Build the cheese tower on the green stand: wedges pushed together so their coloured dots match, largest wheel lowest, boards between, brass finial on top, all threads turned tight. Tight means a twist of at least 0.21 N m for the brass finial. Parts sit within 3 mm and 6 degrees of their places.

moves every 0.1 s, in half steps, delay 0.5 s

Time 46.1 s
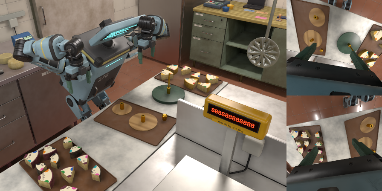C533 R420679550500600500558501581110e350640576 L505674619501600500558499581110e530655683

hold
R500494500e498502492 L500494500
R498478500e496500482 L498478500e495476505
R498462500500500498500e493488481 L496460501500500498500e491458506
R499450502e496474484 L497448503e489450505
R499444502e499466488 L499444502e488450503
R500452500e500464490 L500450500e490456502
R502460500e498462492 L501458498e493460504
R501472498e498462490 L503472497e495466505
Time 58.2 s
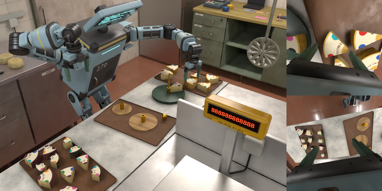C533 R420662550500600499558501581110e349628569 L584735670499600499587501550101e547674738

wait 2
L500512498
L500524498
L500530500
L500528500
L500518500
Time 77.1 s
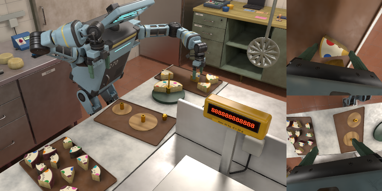C533 R446662557500600499552501585110e373628571 L598742693500600500559500581097e558678759

L496480501
L480450501500504500500
L455426500500510500500e493466522
L419412497500518500500
L389414493500524502500
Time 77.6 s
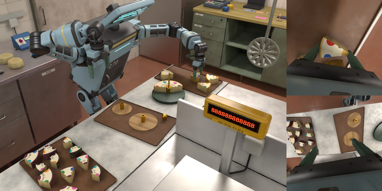C533 R446662557500600499552501585110e373628571 L598742693500600500559499581086e558678759

L380434488500528502500
L382458479500528502500
L387480467500530502500e505484485
L393492458500530502500
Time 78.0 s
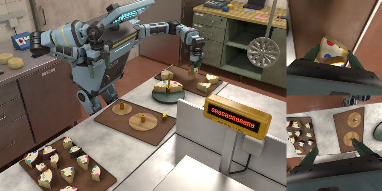C533 R446662557500600499552501585110e373628571 L588728693501600500565499576086e557672764

L400498450500530502500
L406500442500530500500
L413500430500530500500
L422502422500528502500e518490401
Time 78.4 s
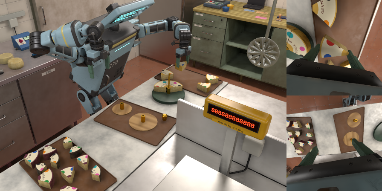C533 R446662558500600499552501585110e373628571 L563718689501600500579499561086e556668765

L430506412500528502500e511488390
L436512404498528500500e503496382
L442522395498528500500e496508378
L449532391500524502500e487516378
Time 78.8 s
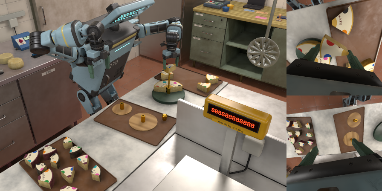C533 R446662558500600499552501585110e373628571 L543717676502600501591498542086e560667751

L462530400498518500500e478514392
L474528418498512500500
L486518448
L494510475
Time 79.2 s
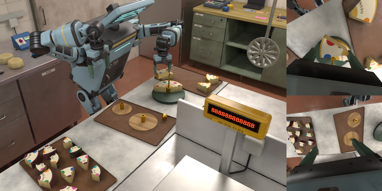C533 R446662557499600499552501585110e373628571 L528721656501600501598499522086e561666726

L500502490
hold
hold
hold
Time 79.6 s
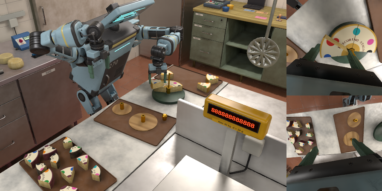C533 R446662557500600499552501585110e373628571 L522726638501600501599499512086e556670707

hold
hold
hold
L500510500
L500522500
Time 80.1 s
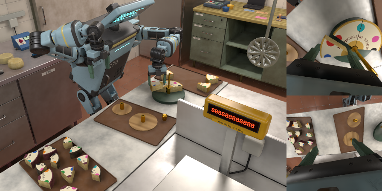C533 R446662557500600499552501585110e373628571 L522727637501600500599499513086e556670706

L500536500
L500542500500502500500
L500538500
L500530500
L500516500
L500508500500500500510
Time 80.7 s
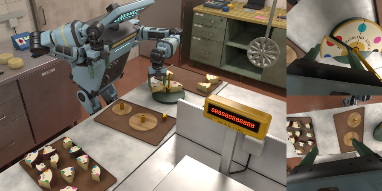C533 R446662557500600499552501585110e373628571 L522731637501600500599499513086e556673706

L500506500500500500509
hold
hold
hold
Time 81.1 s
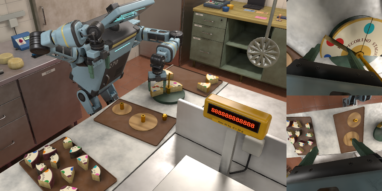C533 R446662558500600499552501585110e373628571 L522737637501600500599499512086e556676706

L500492502502498491500
L502484501502498481500
L502482500503500477500
L504484499503500479500e488468476
L513492501
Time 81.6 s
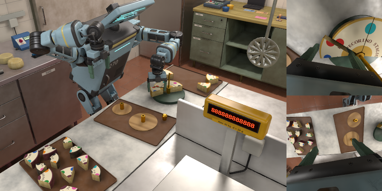C533 R446662557500600499552501585110e373628571 L522738637501600500599499512095e556677706

L519498504501500496486
L519502504
L517502502
L513502501
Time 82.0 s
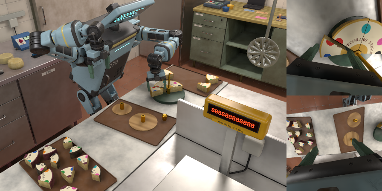C533 R446662557500600499552501585110e373628571 L522735637514599502598486512095e554671701

L508500500
L502500500
L496498499
hold
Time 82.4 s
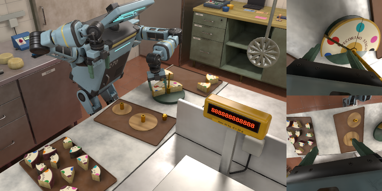C533 R446662557500600499552501585110e373628571 L525735637517598502598483512081e554670702

hold
hold
L500488500
L501476504
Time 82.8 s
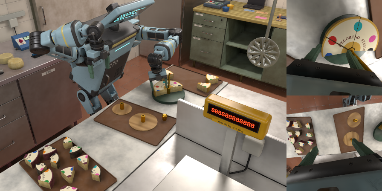C533 R446662557500600499552501585110e373628571 L526735637517598502598482513081e555670703

L505464519500494500500
L509460539499486502520
L515472571498478507500
L521488598498470509500e525494597
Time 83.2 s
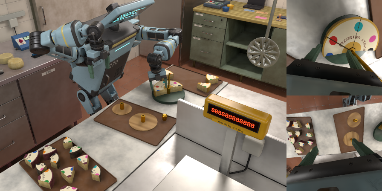C533 R446662557500600499552501585110e373628571 L526734637518598503598482513081e555670703

L524498611498464511500e524500618
L525500615496460511500e515504630
L526508617496460511500
L525516615496462509500
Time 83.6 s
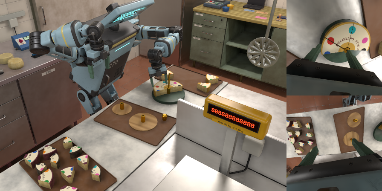C533 R446662557500600499552501585110e373628571 L527727643516599502597484519090e558667712

L525530615496466509500
L526534609496470507500
L522534593499478502500
L518528574500486500500
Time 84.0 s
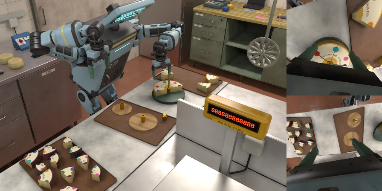C533 R446662557500600499552501585110e373628571 L533726667508600503589492545101e561667740

L511518545
L506508523
hold
L502502501500498500500
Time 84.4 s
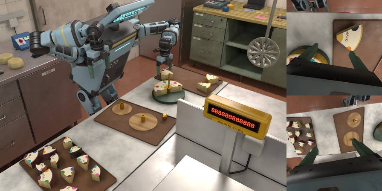C533 R446662557500600499552501585110e373628571 L538732689501600500577499564101e557673764

hold
L500500500
hold
hold
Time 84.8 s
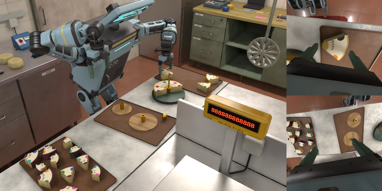C533 R446662557500600499552501585110e373628571 L541736701501600500572499569101e551675777

hold
L500510500
L500522500
L500528500
L500526500
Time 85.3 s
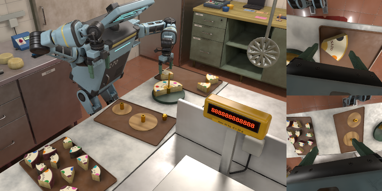C533 R446662557500600499552501585110e373628571 L541736701501600500572499570101e551675777

L500518500e501500498
L500510500500500500481
hold
hold
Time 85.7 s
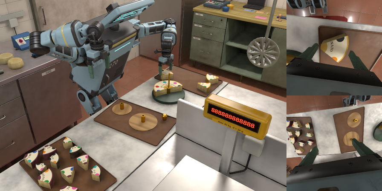C533 R446662557500600499552501585110e373628571 L541740701501600500572499570101e551677777

hold
L500498500
L500490500
L501478498500502500500
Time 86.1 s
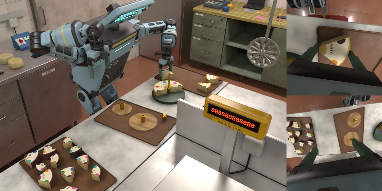C533 R446662557500600499552501585110e373628571 L541742701501600500572499570086e551677777

L511452485500510500500
L525430465500518500500
L540428435500532500500
L552440409502544500500e537466413
L555460392500550500500
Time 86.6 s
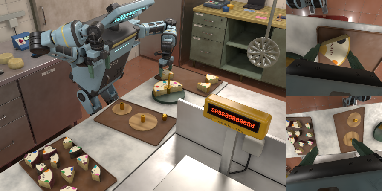C533 R446662557500600499552501585110e373628571 L541741701501600500572499569086e551676777

L549482388500552500500
L539496388500554500500
L532500385500554498500
L523500381498552499500e505498384
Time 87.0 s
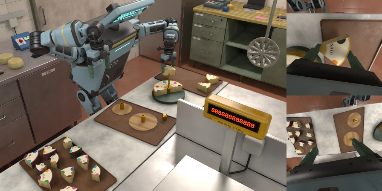C533 R446662558500600499552501585110e373628571 L547728690501600500584499555086e556670764

L517502381498552499500e496496388
L509502391498548499500
L503506409500540498500
L499512436500526500500
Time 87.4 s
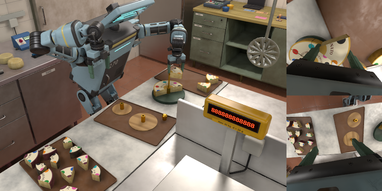C533 R446662557500600499552501585110e373628571 L557724666500600501598500518086e561669740

L500512465500514500500
L501508487498506499500
L501504498
L500502500500500500500
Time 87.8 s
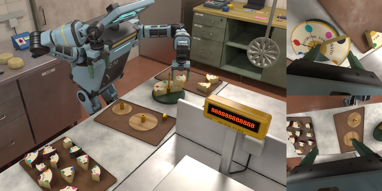C533 R446662557500600499552501585110e373628571 L559724642500600501598500481086e559669717

hold
hold
hold
hold
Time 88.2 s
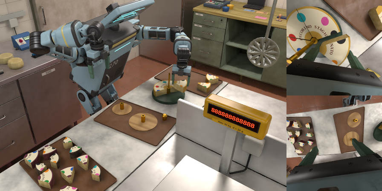C533 R446662557500600499552501585110e373628571 L559726635501600500596499471086e558671712

hold
hold
L500510502
L500524502
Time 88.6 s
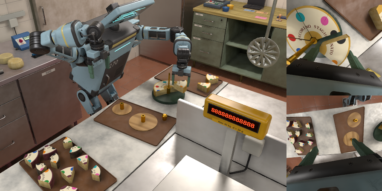C533 R446662557500600499552501585110e373628571 L559726635500600501596500472086e558671712

L500536502
L500540500500498498500
L498538500
L500530500e500510500
L500518500e500502500
L500508500500500500510
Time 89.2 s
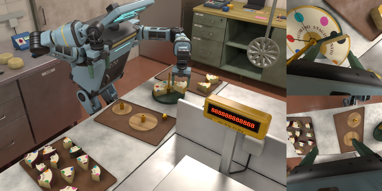C533 R446662557500600499552501585110e373628571 L559730635500600501596500472086e558673712

L500502500500500500509
hold
hold
L500498500500500502500
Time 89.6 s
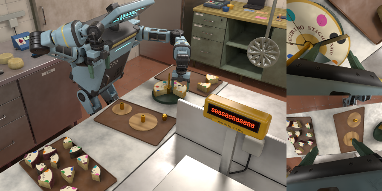C533 R446662557500600499552501585110e373628571 L560738635501600501596499472086e558676712

L498490500502500510500
L498484500504502518500
L498482500505502521500
L496486499507500519500
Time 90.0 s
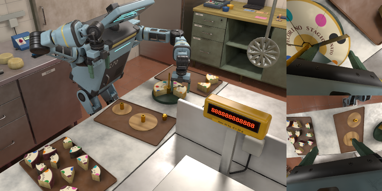C533 R446662557500600499552501585110e373628571 L559738635501600500596499472095e558676712

L490492502505500511500
L485498506501500504486
L487500505
L488502503
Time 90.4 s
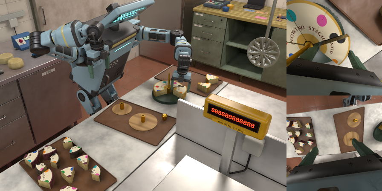C533 R446662557500600499552501585110e373628571 L559736635492600503596508472095e558677711

L492500502
L494500501
L500498500
L504498499
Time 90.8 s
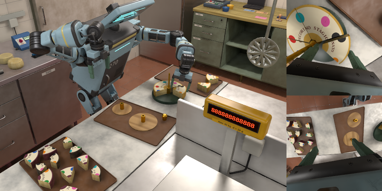C533 R446662557500600499552501585110e373628571 L557735636485599505595516472082e558677710

L504498499
hold
hold
L509488504
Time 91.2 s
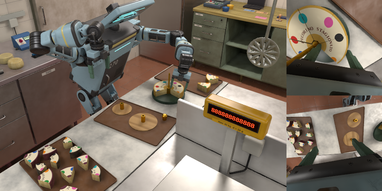C533 R446662557500600499552501585110e373628571 L556735636485599505595516472081e558677711

L523476511500502500520
L553464524500506500500
L579462539500510498500e507476521
L599480546498512492500e507480531
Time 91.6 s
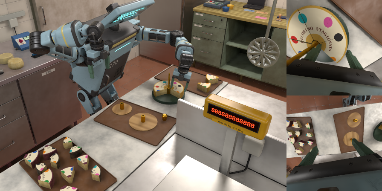C533 R446662557500600499552501585110e373628571 L556734636485599505595516472081e558677710

L613502551495514489500e507494531
L615524553495514487500e507510529
L611534550494512485500e506514525
L595538543495512487500e505518519
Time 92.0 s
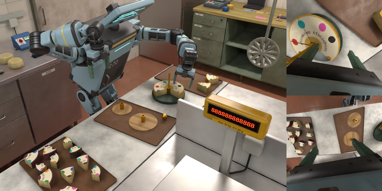C533 R446662557500600499552501585110e373628571 L567728641486599505594515468101e559674714

L576530533495510489500e503514512
L548518521
L523510511499502496500
L507504502
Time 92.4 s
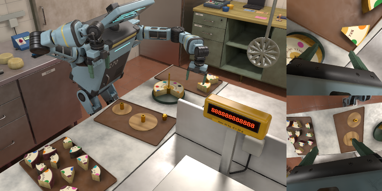C533 R446662557500600499552501585110e373628571 L591731652495600503591506459101e560674720

hold
hold
hold
hold
